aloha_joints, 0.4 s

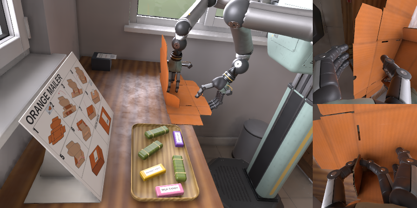R joints 96 26 -122 92 -68 1 61, 542 -203 826, 2 -13 -99, -7 99 -13, 0, tips 0 -21 143, 23 80 144, 0 -7 140, -23 80 144. L joints 95 -19 -126 116 -81 -32 56, 378 -32 822, 53 4 -85, 85 8 53, 80, tips 0 49 145, 23 -48 147, 0 -48 147, -23 -48 146. Torso joints 733. Base. Camera 702 893 1336, -7 -85 -52, -99 1 12
[1.650, -0.336, -2.191, 2.028, -1.406, -0.567, 0.972, 0.63, 0.000, 0.049, 0.145, 0.023, -0.048, 0.147, 0.000, -0.048, 0.147, -0.023, -0.048, 0.146, 1.683, 0.454, -2.125, 1.603, -1.180, 0.012, 1.065, 0.00, 0.000, -0.021, 0.143, 0.023, 0.080, 0.144, 0.000, -0.007, 0.140, -0.023, 0.080, 0.144, 0.733, 0.000, 0.000, 0.000]

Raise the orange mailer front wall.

[1.723, -0.208, -2.115, 2.037, -1.340, -0.498, 0.790, 0.63, 0.000, 0.050, 0.145, 0.023, -0.048, 0.147, 0.000, -0.048, 0.147, -0.023, -0.048, 0.147, 1.671, 0.433, -2.136, 1.589, -1.186, 0.000, 1.072, 0.00, 0.000, 0.000, 0.134, 0.023, 0.078, 0.145, 0.000, -0.031, 0.122, -0.023, 0.078, 0.145, 0.733, 0.000, 0.000, 0.000]
